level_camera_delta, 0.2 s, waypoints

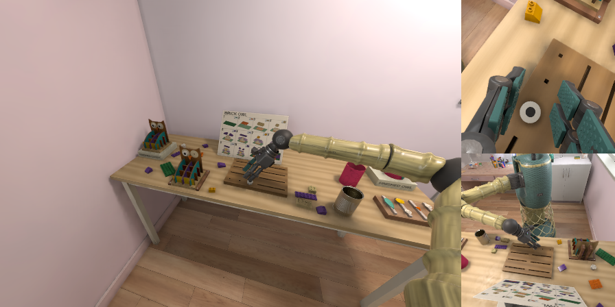R 89 489 587, -57 82 2, 4 0 100, 42. Base. Head -8 33. Camera 575, 0 54 84, 100 0 0

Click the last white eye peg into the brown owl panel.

R500519501
